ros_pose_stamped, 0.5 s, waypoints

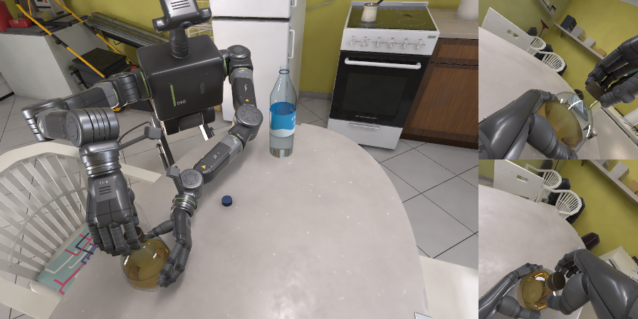R 722 -292 913, 0 0 -100, 99 -16 0, 47, tips 15 16 124, 21 77 125, 4 77 125, -13 78 122, -27 80 109. L 724 -292 806, 30 -93 -20, -95 -31 1, 96, tips 17 13 122, 22 -109 123, 5 -108 125, -12 -105 122, -27 -100 105. Camera 1121 -207 1376, -71 28 -65, 42 91 -7
right_pose: {position: {x: 0.7224, y: -0.2918, z: 0.9125}, orientation: {x: -0.762, y: -0.648, z: -0.001, w: 0.002}}
right_gripper: {position: 0.0465}
right_thumb: {thumb_x: 0.0154, thumb_y: 0.0158, thumb_z: 0.1239}
right_index: {index_x: 0.0210, index_y: 0.0772, index_z: 0.1253}
right_middle: {middle_x: 0.0036, middle_y: 0.0774, middle_z: 0.1249}
right_ring: {ring_x: -0.0125, ring_y: 0.0778, ring_z: 0.1220}
right_little: {little_x: -0.0274, little_y: 0.0800, little_z: 0.1095}
left_pose: {position: {x: 0.7235, y: -0.2918, z: 0.8060}, orientation: {x: 0.628, y: -0.456, z: 0.508, w: 0.373}}
left_gripper: {position: 0.0960}
left_thumb: {thumb_x: 0.0166, thumb_y: 0.0132, thumb_z: 0.1224}
left_index: {index_x: 0.0223, index_y: -0.1090, index_z: 0.1229}
left_middle: {middle_x: 0.0051, middle_y: -0.1076, middle_z: 0.1248}
left_ring: {ring_x: -0.0116, ring_y: -0.1054, ring_z: 0.1220}
left_little: {little_x: -0.0273, little_y: -0.0999, little_z: 0.1047}

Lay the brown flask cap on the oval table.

right_pose: {position: {x: 0.7253, y: -0.2930, z: 0.9128}, orientation: {x: -0.973, y: -0.230, z: 0.000, w: 0.001}}
right_gripper: {position: 0.0468}
right_thumb: {thumb_x: 0.0159, thumb_y: 0.0162, thumb_z: 0.1239}
right_index: {index_x: 0.0210, index_y: 0.0777, index_z: 0.1255}
right_middle: {middle_x: 0.0040, middle_y: 0.0777, middle_z: 0.1249}
right_ring: {ring_x: -0.0125, ring_y: 0.0779, ring_z: 0.1220}
right_little: {little_x: -0.0273, little_y: 0.0797, little_z: 0.1095}
left_pose: {position: {x: 0.7235, y: -0.2922, z: 0.8059}, orientation: {x: 0.627, y: -0.457, z: 0.509, w: 0.372}}
left_gripper: {position: 0.0918}
left_thumb: {thumb_x: 0.0103, thumb_y: -0.0108, thumb_z: 0.1244}
left_index: {index_x: 0.0200, index_y: -0.0761, index_z: 0.1288}
left_middle: {middle_x: 0.0060, middle_y: -0.0935, middle_z: 0.1258}
left_ring: {ring_x: -0.0095, ring_y: -0.0941, ring_z: 0.1240}
left_little: {little_x: -0.0279, little_y: -0.1017, little_z: 0.1042}
